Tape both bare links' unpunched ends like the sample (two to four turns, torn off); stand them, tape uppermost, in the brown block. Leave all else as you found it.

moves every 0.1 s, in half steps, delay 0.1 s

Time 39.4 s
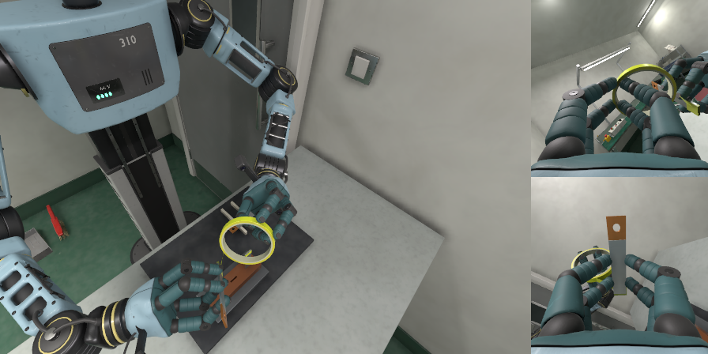C548 R490604286595485527525589461014t519484630i519514629m481515629r481485630e374616314 L503585304489460409435572476000t518507630i519490630m481488632r481505630e516596430

R525498488502530500500 L427498513478490408500i498533476m498531481r498471479e504488489
R525494490506530499500 L427514513478492408500i498533476m498531481r498471479
R523490493510528497500 L430526508478492408500i498533476m498531481r498471479
R519488495515528494500 L438540507480494408500i498533476m498531481r498471479
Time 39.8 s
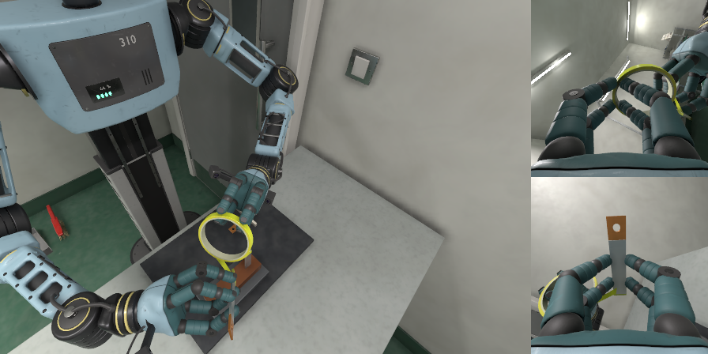C548 R495604283598485510518589459014t519484630i519514629m481515629r481485630e375618317 L490585306472459413485591462000t518507630i519490630m481488632r481505630e516595429

R516484498519526493500 L446552504482494408500i498533476m498531481r498471479
R514482500523524491500 L460560502484494407500i498533476m498531481r498471479
R511480504527520490500 L472566500484494407500i498533476m498531481r498471479
R507480507529516490500 L488572500484496407500i498533476m498531481r498471479
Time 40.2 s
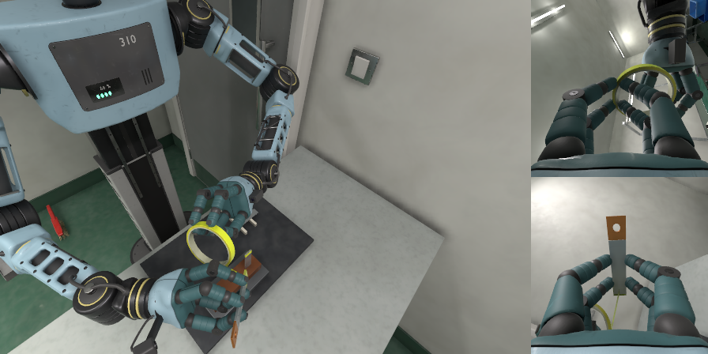C548 R498601282598480493516593467014t519484630i519514629m481515629r481485630e376620321 L481594306456470416536580452000t518507630i519490630m481488632r481505630e516593427

R503480508529512490500 L504574497482496408500i498533476m498531481r498471479
R499482510529508492500 L519572495482498410500i498533476m498531481r498471479
R496484513529506492500 L533568493480498410500i498533476m498531481r498471479
R492484515529502492500 L545562491479498410500i498533476m498531481r498471479e507476481
